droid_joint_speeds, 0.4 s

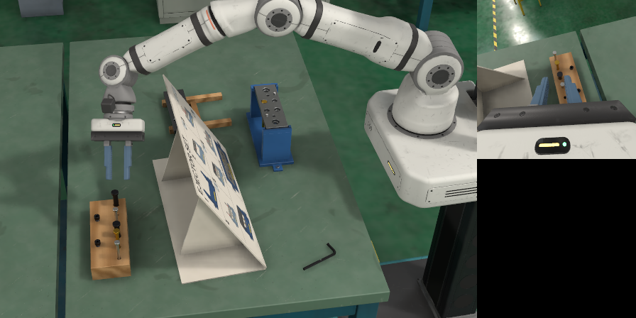R joints 6 61 57 48 66 74, 798 80 1021, 13 66 -74, 98 -21 -1, 28. Torso joints 601. Base. Camera 807 1393 2195, -16 -74 -66, -98 20 1

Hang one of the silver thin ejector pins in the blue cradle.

[-0.04, 0.29, -0.28, 0.02, 0.01, -0.01, 0.75, 0.000, 0.000, 0.000, 0.000]
